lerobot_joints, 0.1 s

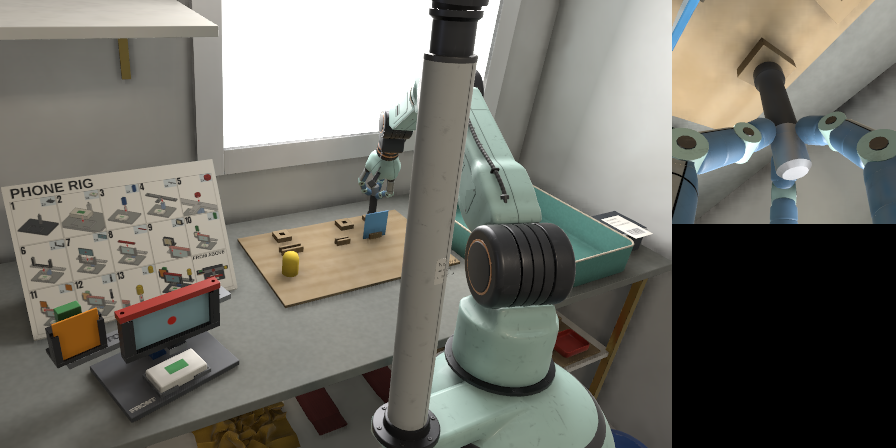R joints 18 57 62 3 33 -31, 702 -236 107, 37 -12 -92, 92 20 34, 16, tips 0 -15 145, 15 9 146, -14 8 145. Torso joints 308. Base. Camera -469 579 772, 75 -45 -48, -47 -88 8
{"j1.pos": 18.4, "j2.pos": 56.8, "j3.pos": 62.0, "j4.pos": 3.4, "j5.pos": 33.4, "j6.pos": -30.8, "grip.pos": 11, "thumb_x.pos": 0.0, "thumb_y.pos": -14.6, "thumb_z.pos": 144.9, "index_x.pos": 14.5, "index_y.pos": 8.9, "index_z.pos": 145.7, "middle_x.pos": -13.8, "middle_y.pos": 7.8, "middle_z.pos": 145.2, "t1.pos": 308.4, "forward.pos": 0.0, "left.pos": 0.0, "turn_left.pos": 0.0}

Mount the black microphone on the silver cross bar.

{"j1.pos": 18.4, "j2.pos": 56.6, "j3.pos": 62.1, "j4.pos": 3.4, "j5.pos": 33.3, "j6.pos": -30.8, "grip.pos": 19, "thumb_x.pos": 0.0, "thumb_y.pos": 13.9, "thumb_z.pos": 126.1, "index_x.pos": -22.3, "index_y.pos": -12.9, "index_z.pos": 112.3, "middle_x.pos": 21.9, "middle_y.pos": -12.3, "middle_z.pos": 113.8, "t1.pos": 308.5, "forward.pos": 0.0, "left.pos": 0.0, "turn_left.pos": 0.0}
